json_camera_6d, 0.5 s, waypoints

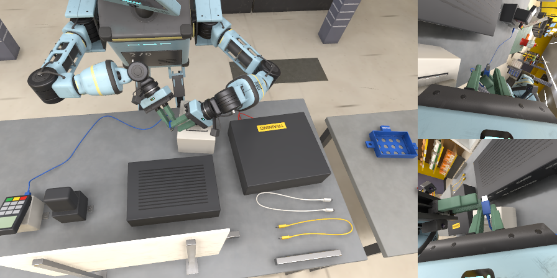R -136 -60 988, 50 82 26, -83 38 41, 16. L -111 -46 965, -83 38 40, -54 -37 -76, 28. Base. Camera 1012, 5 -52 -85
{"right": {"position": [-0.136, -0.060, 0.988], "rotation": [-0.236, 0.421, -0.876, -0.831, 0.380, 0.406], "gripper": 0.016}, "left": {"position": [-0.111, -0.046, 0.965], "rotation": [0.139, 0.847, -0.513, -0.539, -0.370, -0.757], "gripper": 0.028}, "base": [0.000, 0.000, 0.000]}

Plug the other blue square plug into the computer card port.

{"right": {"position": [-0.181, -0.035, 1.058], "rotation": [-0.026, 0.342, -0.939, -0.970, 0.217, 0.106], "gripper": 0.000}, "left": {"position": [-0.125, 0.040, 0.939], "rotation": [0.375, 0.808, -0.455, -0.579, -0.180, -0.796], "gripper": 0.028}, "base": [0.000, 0.000, 0.000]}
